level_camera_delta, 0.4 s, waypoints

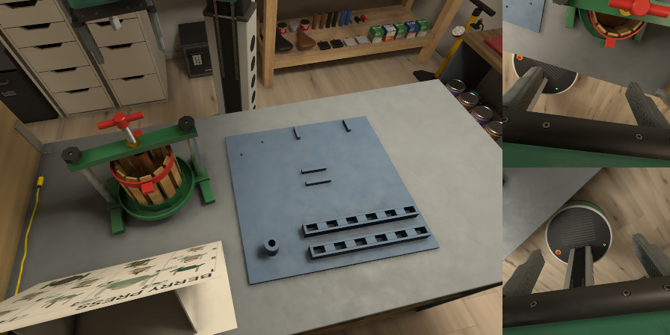R -377 354 667, 0 100 0, -95 0 30, 110. L -235 317 491, 1 100 0, -94 1 -35, 104. Base. Camera 684, -1 83 56, 100 2 0

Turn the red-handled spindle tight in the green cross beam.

R499500499500500500500 L506498531501500501500 B500500500
